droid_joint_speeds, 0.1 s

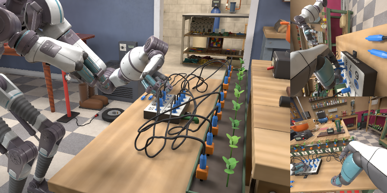R joints 61 65 -9 124 68 -65 67, 702 -296 196, 17 62 -76, 97 -25 1, 50, tips 21 9 154, 21 106 155, 9 55 93. L joints 70 17 -20 102 69 -72 -96, 824 -8 68, 73 -37 -58, 41 91 -7, 0, tips 24 -42 133, 27 -68 136, 9 -56 78. Torso joints 284. Base. Camera 1084 -857 409, -35 86 -37, 93 37 0

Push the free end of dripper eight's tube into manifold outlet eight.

[0.00, 0.00, 0.00, 0.00, 0.00, 0.00, 0.00, 0.58, 0.000, 0.000, 0.000, 0.000, 0.000, 0.000, 0.000, 0.000, 0.000, 0.00, 0.00, 0.00, 0.00, 0.00, 0.00, 0.00, 1.00, 0.000, 0.000, 0.000, 0.000, 0.000, 0.000, 0.000, 0.000, 0.000, 0.000, 0.000, 0.000, 0.00]
